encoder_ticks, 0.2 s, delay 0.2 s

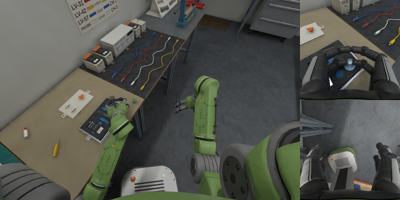R joints 13 -29 64 80 127 142 -143, 430 -267 -3, 9 2 -100, -25 -97 -4, 126, tips 18 -74 147, 18 74 147, -18 74 147, -18 -74 147. L joints -29 -24 15 123 -14 -84 156, 494 140 56, 82 22 -53, 26 -97 0, 0, tips 18 8 130, 18 -5 130, -18 -12 131, -18 13 131. Torso joints 632. Base. Camera 101 -8 666, 54 -6 -84, -10 -99 0
2194,1715,2776,2955,3493,3661,424,126,18,-74,147,18,74,147,-18,74,147,-18,-74,147,1723,1780,2222,3451,1886,1093,3818,0,18,8,130,18,-5,130,-18,-12,131,-18,13,131,632,0,0,2048

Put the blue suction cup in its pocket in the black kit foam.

2194,1715,2776,2955,3493,3661,424,126,18,-74,147,18,74,147,-18,74,147,-18,-74,147,1725,1781,2220,3447,1887,1100,3815,0,18,7,130,18,-3,128,-18,-8,129,-18,8,129,632,0,0,2048
